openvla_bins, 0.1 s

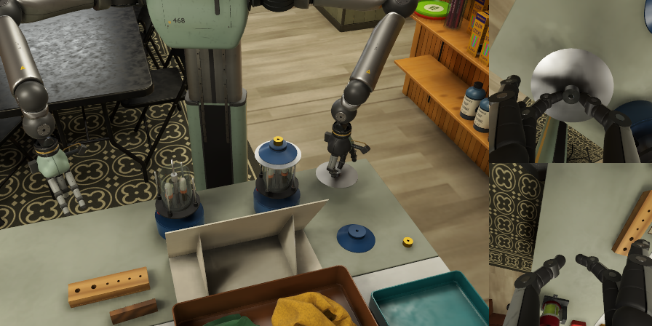R -515 82 1411, 2 78 63, 60 49 -63, 15, tips 0 -17 145, 23 96 135, 0 16 147, -23 103 129. L 307 21 1656, 3 77 64, -58 54 -62, 23, tips 0 22 144, 23 -82 143, 0 -18 146, -23 -81 144. Base. Camera 1146, -2 -78 -63

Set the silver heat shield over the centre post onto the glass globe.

128 128 128 128 128 128 30 128 128 128 128 128 128 128 128 128 128 128 128 127 122 107 128 130 130 16 128 128 128 128 128 128 128 128 128 128 130 128 128 128 128
